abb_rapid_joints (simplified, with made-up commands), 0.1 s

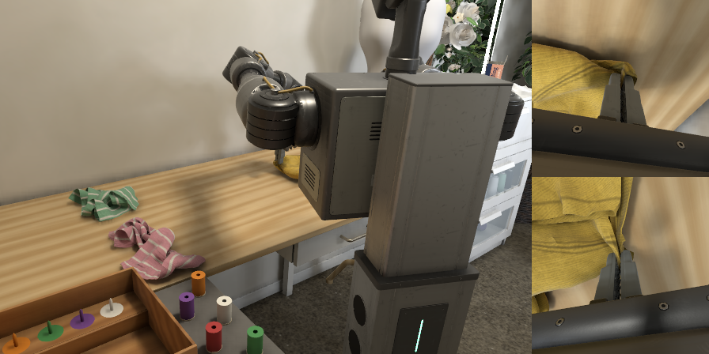R joints 95 4 -126 52 -40 26 -136, 716 -68 830, 19 31 -93, 92 27 28, 4. L joints 98 3 -121 66 -57 7 96, 671 80 830, 25 -3 -97, 85 49 21, 3. Torso joints 664. Base. Camera -788 471 1392, 90 -21 -39, -21 -98 4
T_ROB_R: MoveAbsJ [95.4,3.7,-126.0,52.0,-40.1,25.8,-135.7], v10, fine, tool0;
T_ROB_R: g_MoveTo 3.8;
T_ROB_L: MoveAbsJ [98.2,2.5,-121.0,66.0,-57.1,6.9,96.5], v10, fine, tool0;
T_ROB_L: g_MoveTo 3.0;
Set_torso [664.2];
Set_base [0.0,0.0,0.0];

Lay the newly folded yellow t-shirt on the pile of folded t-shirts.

T_ROB_R: MoveAbsJ [94.4,2.1,-127.0,48.2,-37.3,25.7,-138.2], v200, fine, tool0;
T_ROB_R: g_MoveTo 1.1;
T_ROB_L: MoveAbsJ [98.2,2.9,-122.0,65.7,-56.2,4.9,95.3], v80, fine, tool0;
T_ROB_L: g_MoveTo 0.0;
Set_base [0.1,0.0,0.0];
